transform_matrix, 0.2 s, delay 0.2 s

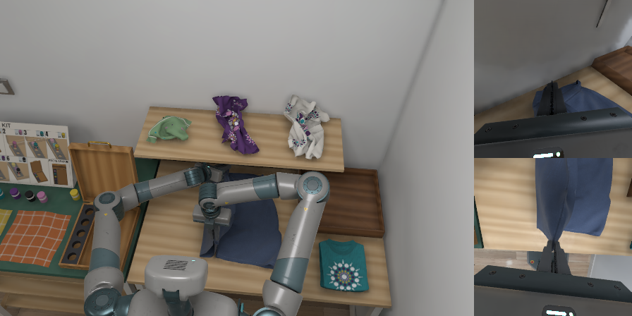R 451 -25 207, 0 -2 -100, -9 -100 2, 7. L 858 -25 124, 71 -46 -53, -44 -88 17, 3. Base. Camera -360 -208 1637, 64 7 -76, 10 -99 -1
right matrix: 0.996 -0.088 0.000 0.451 -0.088 -0.996 -0.017 -0.025 0.001 0.017 -1.000 0.207; gripper: 0.007
left matrix: 0.547 -0.445 0.709 0.858 -0.116 -0.879 -0.462 -0.025 0.829 0.170 -0.532 0.124; gripper: 0.003
base: 0.000 0.000 0.000

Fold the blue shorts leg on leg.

right matrix: 0.998 -0.057 0.001 0.453 -0.057 -0.988 -0.144 -0.087 0.009 0.144 -0.990 0.195; gripper: 0.006
left matrix: 0.606 -0.381 0.699 0.865 -0.059 -0.897 -0.438 -0.060 0.794 0.224 -0.566 0.118; gripper: 0.000
